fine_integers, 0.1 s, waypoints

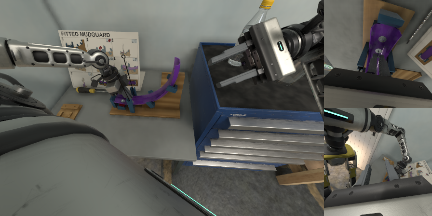R 344 45 1112, -70 66 -26, 44 69 57, 40. L 350 376 840, 16 -30 -94, 88 47 1, 8. Base. Head 31 53. Camera 103 39 1261, 52 32 -80, 52 -85 0
34440,4458,111204,-1130,-19490,-9558,4045,34986,37617,83968,14634,24266,-2466,802,0,0,0,5494,9224

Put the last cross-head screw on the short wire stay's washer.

34497,4491,111253,-1053,-19557,-9656,4045,35085,37337,83469,14639,24300,-2566,0,1,4,3,5493,9225
